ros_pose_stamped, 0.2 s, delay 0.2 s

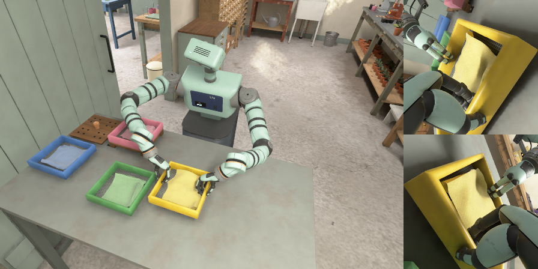R 684 -28 63, 31 0 -95, 1 100 0, 6, tips 13 30 104, 18 48 106, 3 49 105. L 685 170 62, 31 0 -95, 1 100 0, 6, tips 14 -30 104, 20 -48 106, 4 -49 105. Base. Camera 1266 315 858, -74 -22 -63, -32 95 4
right_pose: {position: {x: 0.6837, y: -0.0278, z: 0.0632}, orientation: {x: 0.003, y: 0.987, z: -0.001, w: 0.158}}
right_gripper: {position: 0.0063}
right_thumb: {thumb_x: 0.0131, thumb_y: 0.0297, thumb_z: 0.1042}
right_index: {index_x: 0.0180, index_y: 0.0482, index_z: 0.1056}
right_middle: {middle_x: 0.0029, middle_y: 0.0489, middle_z: 0.1053}
left_pose: {position: {x: 0.6851, y: 0.1696, z: 0.0622}, orientation: {x: 0.004, y: 0.988, z: -0.001, w: 0.154}}
left_gripper: {position: 0.0062}
left_thumb: {thumb_x: 0.0143, thumb_y: -0.0300, thumb_z: 0.1040}
left_index: {index_x: 0.0197, index_y: -0.0484, index_z: 0.1057}
left_middle: {middle_x: 0.0043, middle_y: -0.0492, middle_z: 0.1049}
base: {forward: 0.0000, left: 0.0000, turn_left: 0.000}

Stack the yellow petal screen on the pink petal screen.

right_pose: {position: {x: 0.6672, y: -0.0471, z: 0.1038}, orientation: {x: 0.003, y: 0.987, z: -0.001, w: 0.161}}
right_gripper: {position: 0.0000}
right_thumb: {thumb_x: 0.0159, thumb_y: 0.0541, thumb_z: 0.0932}
right_index: {index_x: 0.0165, index_y: 0.0304, index_z: 0.0975}
right_middle: {middle_x: 0.0035, middle_y: 0.0409, middle_z: 0.1017}
left_pose: {position: {x: 0.6679, y: 0.1509, z: 0.1040}, orientation: {x: 0.004, y: 0.987, z: 0.000, w: 0.159}}
left_gripper: {position: 0.0000}
left_thumb: {thumb_x: 0.0158, thumb_y: -0.0542, thumb_z: 0.0925}
left_index: {index_x: 0.0162, index_y: -0.0295, index_z: 0.0970}
left_middle: {middle_x: 0.0042, middle_y: -0.0413, middle_z: 0.1013}
base: {forward: 0.0001, left: 0.0001, turn_left: 0.000}
